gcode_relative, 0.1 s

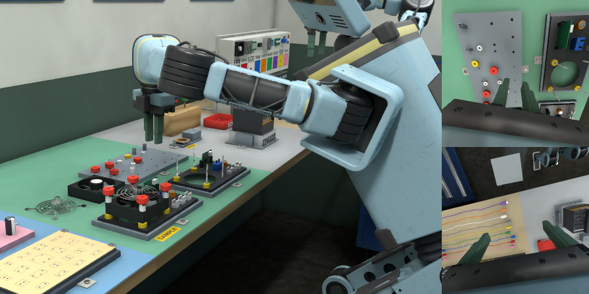R 376 -480 273, 0 0 -100, 0 100 0, 110. L 571 220 95, -1 1 -100, -96 27 1, 26. Base. Camera -185 1335 470, 43 -86 -28, -89 -46 4

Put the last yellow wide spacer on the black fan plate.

T2 G91 G1 X22.8 Y-7.3 Z-6.4 A0.0 B0.0 C3.0 S25.6
